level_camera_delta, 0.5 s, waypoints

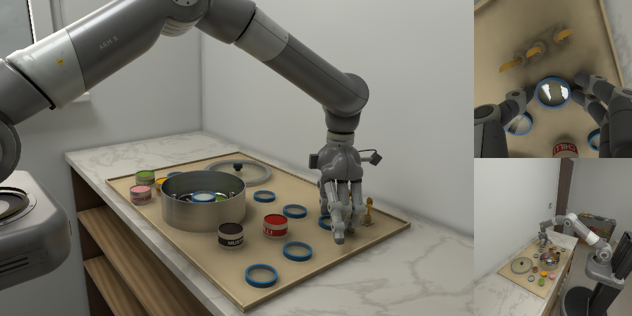R 229 411 806, 0 100 0, 11 0 -99, 60, tips 0 -44 176, 30 41 178, 0 40 178, -30 124 157. Base. Camera 1300, 0 32 95, 100 -1 0

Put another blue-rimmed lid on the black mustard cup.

R494481498500503500480t500506499i500494499m500495499r500493506 B500500500
